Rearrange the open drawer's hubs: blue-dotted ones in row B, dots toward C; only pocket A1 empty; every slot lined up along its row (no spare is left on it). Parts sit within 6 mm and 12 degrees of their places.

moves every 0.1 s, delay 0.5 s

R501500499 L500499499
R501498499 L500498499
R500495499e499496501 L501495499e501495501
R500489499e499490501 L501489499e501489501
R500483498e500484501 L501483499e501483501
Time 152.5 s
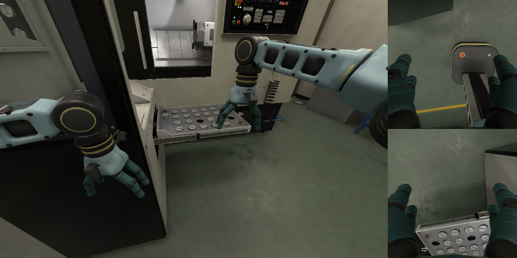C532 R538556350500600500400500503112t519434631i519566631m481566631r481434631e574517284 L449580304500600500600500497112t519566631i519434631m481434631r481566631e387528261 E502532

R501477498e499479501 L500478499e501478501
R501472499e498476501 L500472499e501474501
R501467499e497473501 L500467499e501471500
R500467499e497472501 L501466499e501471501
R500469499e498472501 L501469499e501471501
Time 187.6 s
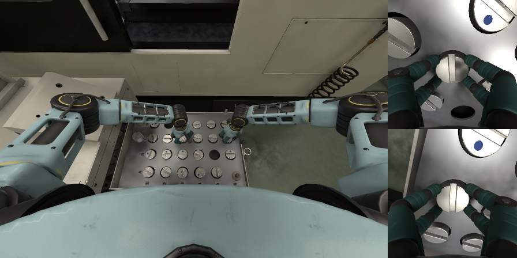C562 R548664324500600500409500458031t519477631i519525631m481525631r481476631e600563293 L484665324500600500416500446032t519524631i519475631m481475631r481524631e422573299 E500562

R499498498500459500500e495494505 L500498499500562500500
R499499498500459499500 L500499499500563500500
R499499499500459499500 L499499499500564500500
R499499499500459500500e500502500 L499499499500564500500e505491504
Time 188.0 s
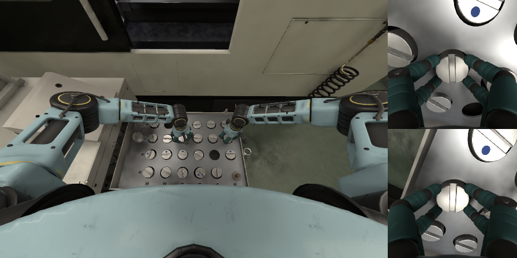C562 R548664324500600500421499439031t519477631i519524631m481525631r481476631e600562293 L484664324500600500402500479032t519524630i519475631m481476631r481524631e422571300 E500562

R500499498500460500500 L499499498500564500500
R500500498500465500500 L500498499500564500500
R500501498500472500500 L500499498500562501500
R499501499501483500500 L500500499500554500500
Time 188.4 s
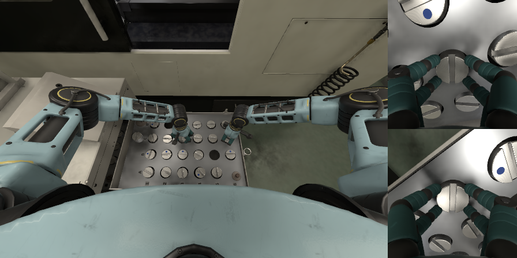C562 R547664324500600500457500410031t519477631i519524631m481525631r481476631e599560295 L484664324500600500412500548032t519524630i519476631m481476631r481524631e423569301 E500562

L499502499500542500500
R499499499500497500500 L499501499500526500500e504497502
R500499499500499500500 L500500499501513500500
hold
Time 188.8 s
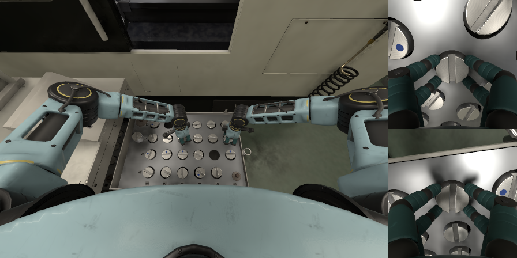C562 R548664324500600500497500400031t519477631i519524631m481525631r481476631e599561294 L484664324500600500466500594032t519524630i519476631m481476631r481524631e424566302 E500562

hold
hold
Rt500505499i500491498m500491498r500508498 L499499499500500500500t500496499i500507498m500508498r500492498
R500496499t500502499i500497499m500497499r500503499 L499496499t500499500i500502500m500503500r500497500
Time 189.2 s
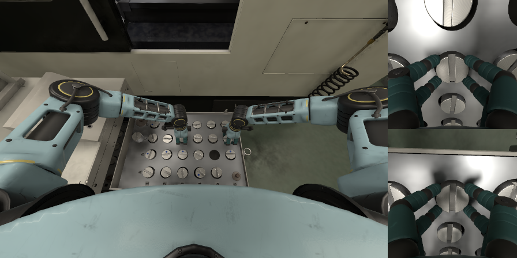C562 R547664324500600500504500400031t519477631i519524631m481525631r481476631e599561294 L484665324500600500503500600032t519524630i519476631m481476631r481524631e425565303 E500562

R500489499t500499500i500501500m500501500r500499500 L499489499t500501500i500499500m500499500r500501500
R499482499t500497500i500503500m500503500r500497500 L500482501t500503500i500497500m500497500r500503500
R499482499t500495500i500505500m500505500r500495500 L499482508t500505500i500495500m500495500r500505500
R499485499t500491500i500508500m500508500r500492500 L498487519500501500500t500507500i500493500m500493500r500508500
R500490499t500493500i500506500m500505500r500494500 L498493539500502500500r500506500
R500491500 L498496554500503500500t500503501
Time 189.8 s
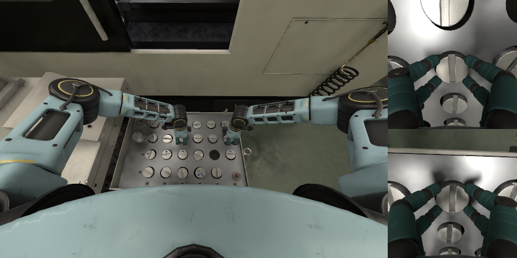C562 R548664323500600500504500400033t519476631i519525631m481526631r481475631e600560294 L484664323500600500504500600034t519525630i519475631m481475631r481525631e425565303 E500562

R500490500 L497498553500503500500
R499489499 L498500541
R499488498 L499505524501502500500t500501500
R499488499 L499512511501502500500
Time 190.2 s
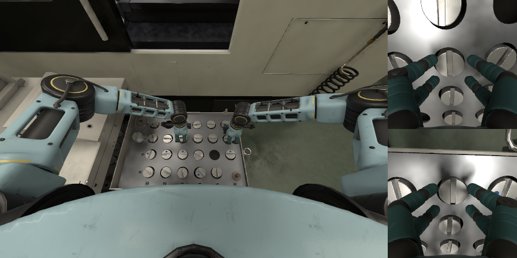C562 R548659324500600500504500400045t519469631i519531631m481531631r481470631e601558294 L484659328500600500505500600045t519531630i519469631m481470631r481530631e425563303 E500562

R500490499 L499516503e511509499
R500493499 L499517500
R500496499 L499512499
L499506499
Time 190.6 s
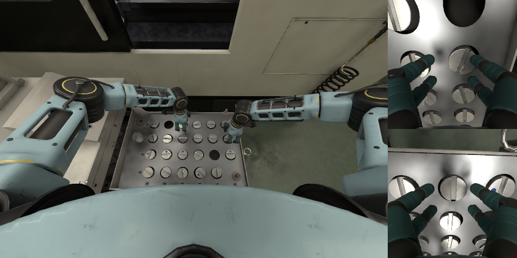C562 R547656323500600500505500400050t519467631i519533631m481533631r481467631e602556293 L483659343500600499508501600049t519532631i519467631m481467631r481533631e431566303 E500562

hold
hold
Lr500501500
hold
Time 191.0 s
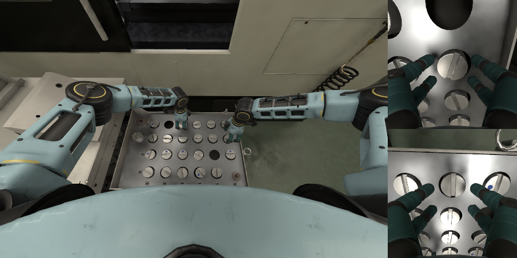C562 R548653324500600500504500400050t519467631i519533631m481533631r481467631e603555292 L483664345500600499509501600050t519533631i519467631m481467631r481533631e434569303 E500562

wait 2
R498500499 Lr500501500
hold
Lt500499500
hold
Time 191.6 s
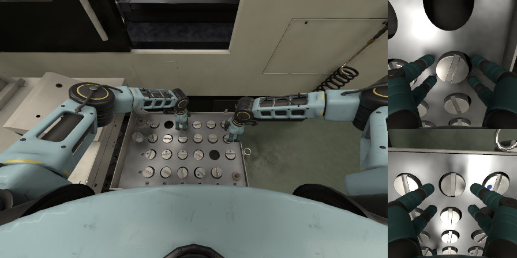C562 R548653324500600500504500400050t519467631i519533631m481533631r481467631e603555293 L483665345500600500509500600050t519533631i519467631m481467631r481533631e434569303 E500562

hold
Lt500495500i500505500m500505500r500495500
hold
Lt500495500
Lt500495500i500505500m500505500r500495500
Lt500495500i500505500m500505500r500495500
Lt500495500i500505500m500505500r500495500
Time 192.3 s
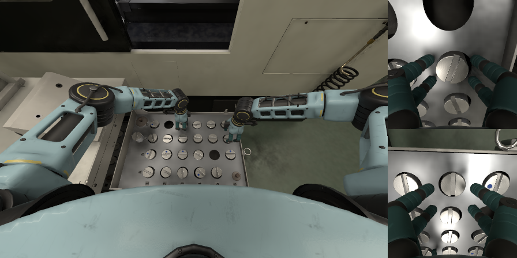C562 R547653324500600500504500400050t519467631i519533631m481533631r481467631e603555293 L483665345500600500509500600049t519533631i519467631m481467631r481533631e434569303 E500562

Lt500495500i500500501m500505500r500495500
Lt499500500i500499500m500505500r500495500
Lt500498499i500503499m500503499r500498499
Lt500495499i500509498m500508498r500493498
